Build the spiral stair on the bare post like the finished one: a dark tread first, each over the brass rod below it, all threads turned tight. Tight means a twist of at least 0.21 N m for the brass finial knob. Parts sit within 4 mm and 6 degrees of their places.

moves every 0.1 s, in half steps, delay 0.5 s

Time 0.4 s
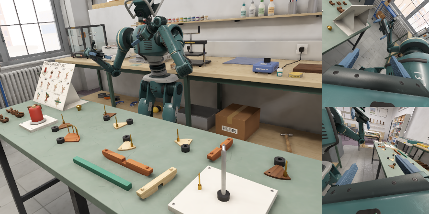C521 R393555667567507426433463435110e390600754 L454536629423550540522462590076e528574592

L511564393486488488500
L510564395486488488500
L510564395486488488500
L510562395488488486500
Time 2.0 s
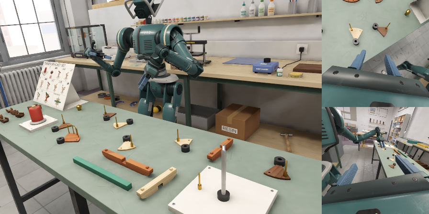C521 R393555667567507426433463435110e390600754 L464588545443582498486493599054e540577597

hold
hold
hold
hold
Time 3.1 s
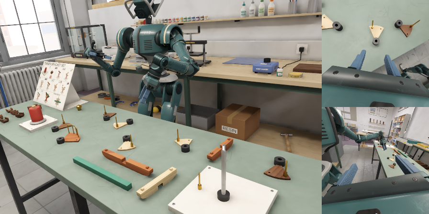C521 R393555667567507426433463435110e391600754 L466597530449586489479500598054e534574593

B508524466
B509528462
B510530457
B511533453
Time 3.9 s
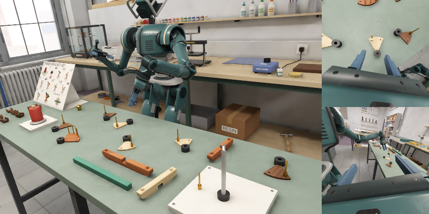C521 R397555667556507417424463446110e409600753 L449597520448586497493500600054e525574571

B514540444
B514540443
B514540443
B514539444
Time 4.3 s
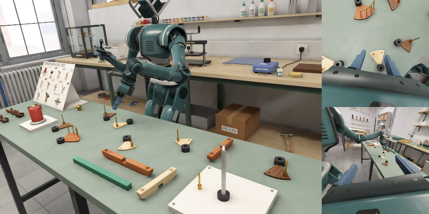C521 R400555667543507410417463457110e425600749 L431597514449586504508500600054e513574553

B513538445
B513537447
B512536449
B511534452
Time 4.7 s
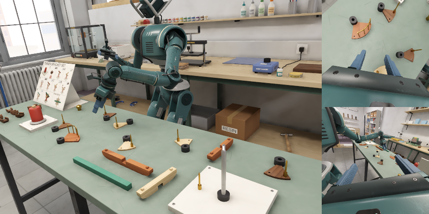C521 R404555665528507404411463472110e442600742 L409597509450586513524500597054e497574534

B510531456
B510528459
B509526463
B507523468
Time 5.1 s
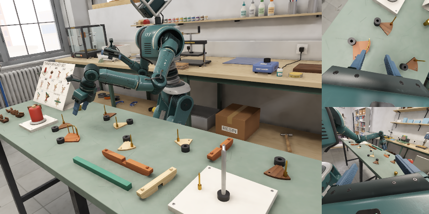C521 R408555663513507401408463486110e457600733 L389597508453586520539500592054e479574519

B506519473
B505515478
L499500502 B504512483
B502508489
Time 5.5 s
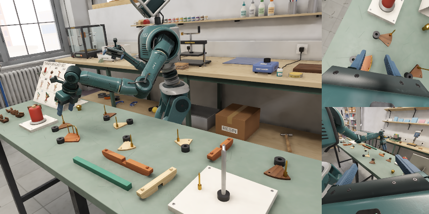C521 R411555661500507400407463497110e468600725 L372597510456586526550500586054e464574510

hold
hold
hold
hold
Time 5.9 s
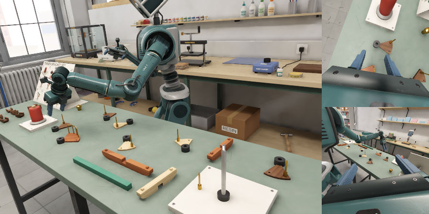C521 R412555659492507401407463505110e474600720 L361597512458586530557500582054e455574506

hold
hold
hold
hold
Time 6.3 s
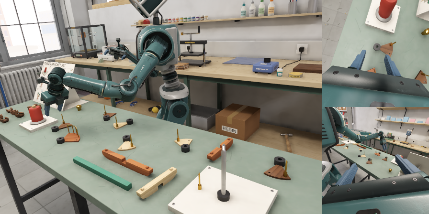C521 R412555659491507401407463506110e474600719 L360597512458586530558500582054e454574505

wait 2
L493524510
L484550520
L476578532500498500500
L472586534
L474580531
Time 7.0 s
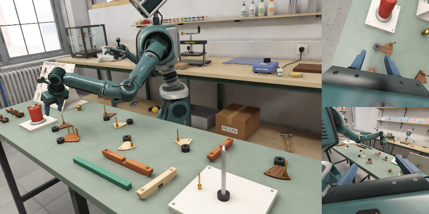C521 R412555659491507401407463506110e474600719 L360597512458586530558500582054e454574505

L477562523
L480544518
L484532513
L491518506
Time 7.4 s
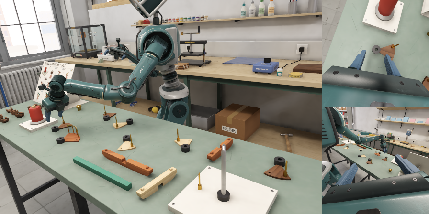C521 R412555659491507401407463506110e474600719 L356611518458586530557500582054e452579510

hold
hold
L500500500500500500467
hold
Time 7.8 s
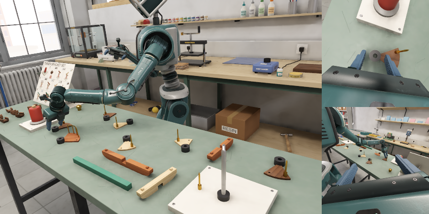C521 R412555659491507401407463506110e474600719 L352621522458586530557500582054e449582514

hold
L500498500
hold
hold
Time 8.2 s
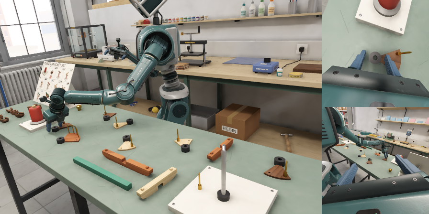C521 R412555659491507401407463506110e474600719 L351622522458586530557500582051e449582514

hold
hold
L500474500
L499446497500496500500e497490493
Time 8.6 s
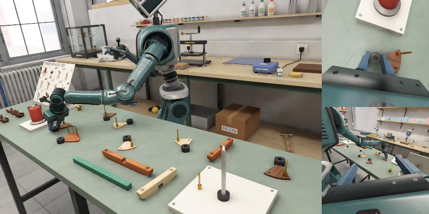C521 R412555659491507401407463506110e474600719 L351622522458586530557500582032e449582515

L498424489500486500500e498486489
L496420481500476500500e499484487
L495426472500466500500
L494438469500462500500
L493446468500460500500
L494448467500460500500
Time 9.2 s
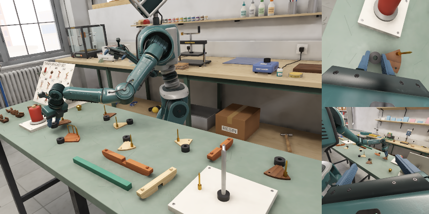C521 R412555659491507401407463506110e474600719 L351611520456586527552500586032e449580513

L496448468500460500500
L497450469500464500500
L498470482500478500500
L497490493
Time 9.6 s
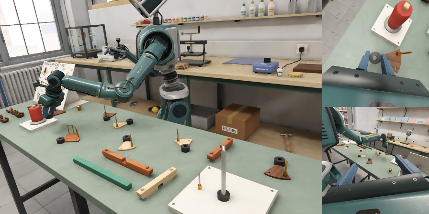C521 R412555659491507401407463506110e474600719 L350598514450586514527500596022e448576511

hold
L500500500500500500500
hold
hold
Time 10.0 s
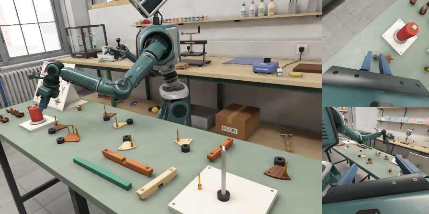C521 R412555659491507401407463506110e474600719 L349589509448585503507500600021e447573509

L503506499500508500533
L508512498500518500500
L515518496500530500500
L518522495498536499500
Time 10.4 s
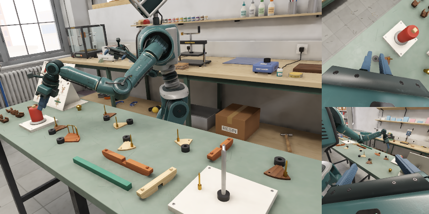C521 R412555659491507401407463506110e474600719 L349589509448585503506500600021e447573509

L518522495498538499500
L518524495499538497500
L518524495501540498500
L518524495500540500500
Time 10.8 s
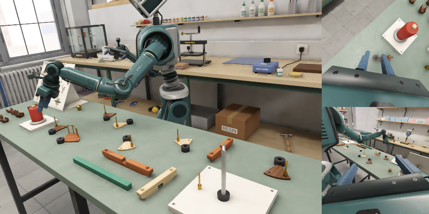C521 R412555659491507401407463506110e474600719 L351592509449585509518500598042e448573508

L521524495500538500500
L521522495498536499500
L515518496498530499500
L509512497498522499500
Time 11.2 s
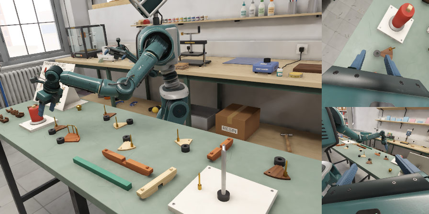C521 R412555659491507401407463506110e474600719 L355596508454586522544500590054e450573506

L506508499500512500500
L503502499500504500500
hold
hold
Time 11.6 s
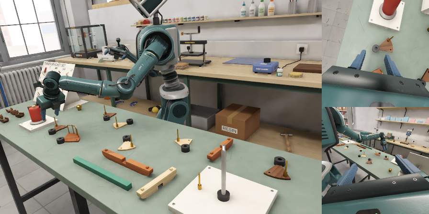C521 R412555659491507401407463506110e474600719 L358601507462586533565500576054e451572505

hold
L491520506
L483540515
L476562524
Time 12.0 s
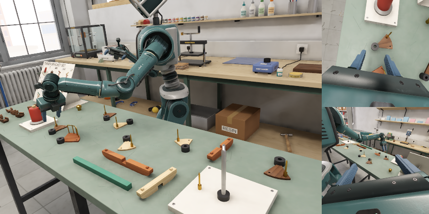C521 R412555659491507401407463506110e474600719 L359602507464586535569500572054e450571505

L471568528499502497500e472518537
L475562526
L479548520500500500500
L486536512
L489528509
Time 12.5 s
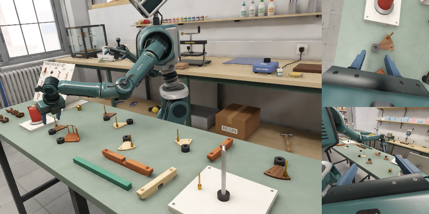C521 R412555659491507401407463506110e474600719 L356609509464587535569500572054e448573508

L493516507
hold
hold
L500500500500500500467
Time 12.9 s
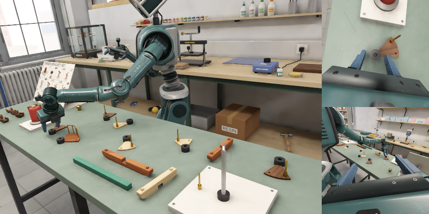C521 R412555659491507401407463506110e474600719 L352620514465587535570499572054e444576514

L500500500
hold
hold
hold
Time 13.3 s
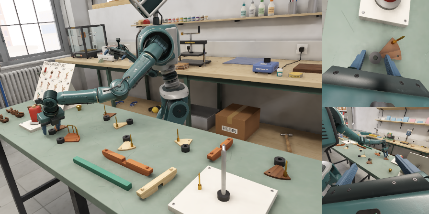C521 R412555659491507401407463506110e474600719 L351622514465587535570500572054e443576515

hold
hold
hold
L500476500
